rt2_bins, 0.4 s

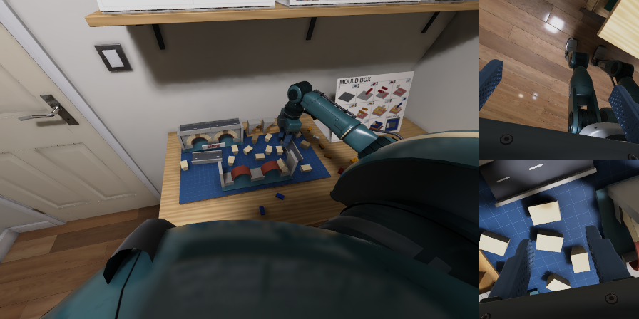R 472 -430 935, 2 6 -100, -94 35 0, 53. L 300 301 1193, 0 0 -100, 0 -100 0, 110. Base. Head -26 50. Camera 98 -34 1408, 57 -28 -77, -44 -90 0

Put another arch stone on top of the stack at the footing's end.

0 137 122 100 120 131 125 132 128 128 128 128 128 128 0 128 128 128 128 128
